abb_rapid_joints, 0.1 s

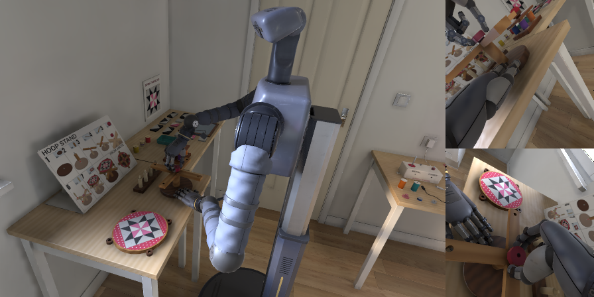R joints 38 50 -63 111 64 -50 -13, 443 -123 974, 0 0 -100, 43 90 0, 34, tips 15 19 124, 24 67 126, 7 69 125, -10 40 66, -21 39 60. L joints 2 25 -66 99 -30 -31 53, 332 -38 824, 25 -20 -95, -72 61 -32, 30, tips 56 -104 74, 27 -143 97, 4 -153 102, -18 -145 97, -40 -124 84. Torso joints 870. Base. Camera 23 831 1650, 19 -86 -48, -96 -25 8
T_ROB_R: MoveAbsJ [38.4,49.7,-63.2,110.6,63.8,-50.2,-13.5], vmax, fine, tool0;
T_ROB_R: g_MoveTo 34.0;
T_ROB_R: Set_thumb [15.0,19.2,124.4];
T_ROB_R: Set_index [23.7,67.1,125.7];
T_ROB_R: Set_middle [6.5,69.4,124.9];
T_ROB_R: Set_ring [-9.7,40.3,66.2];
T_ROB_R: Set_little [-21.5,39.0,59.6];
T_ROB_L: MoveAbsJ [2.3,24.6,-66.2,98.8,-30.4,-31.3,52.5], vmax, fine, tool0;
T_ROB_L: g_MoveTo 29.7;
T_ROB_L: Set_thumb [55.8,-103.6,74.0];
T_ROB_L: Set_index [26.7,-143.3,96.8];
T_ROB_L: Set_middle [4.4,-153.4,101.7];
T_ROB_L: Set_ring [-17.5,-144.8,97.4];
T_ROB_L: Set_little [-39.9,-123.8,84.5];
Set_torso [869.5];
Set_base [0.0,0.0,0.0];

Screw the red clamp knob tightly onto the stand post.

T_ROB_R: MoveAbsJ [29.3,47.0,-56.0,116.5,40.3,-56.5,15.6], vmax, fine, tool0;
T_ROB_R: g_MoveTo 13.7;
T_ROB_R: Set_thumb [16.0,39.2,119.4];
T_ROB_R: Set_index [22.7,59.1,122.7];
T_ROB_R: Set_middle [5.5,59.5,121.9];
T_ROB_R: Set_ring [-9.7,40.3,63.2];
T_ROB_R: Set_little [-20.5,39.0,56.6];
T_ROB_L: MoveAbsJ [3.7,24.5,-67.4,97.8,-27.0,-33.4,51.4], vmax, fine, tool0;
T_ROB_L: g_MoveTo 14.6;
T_ROB_L: Set_thumb [56.1,-103.5,74.1];
T_ROB_L: Set_index [26.7,-141.8,98.3];
T_ROB_L: Set_middle [1.6,-137.7,115.6];
T_ROB_L: Set_ring [-17.6,-143.7,99.1];
T_ROB_L: Set_little [-40.1,-124.8,83.6];
Set_base [0.1,0.0,0.0];
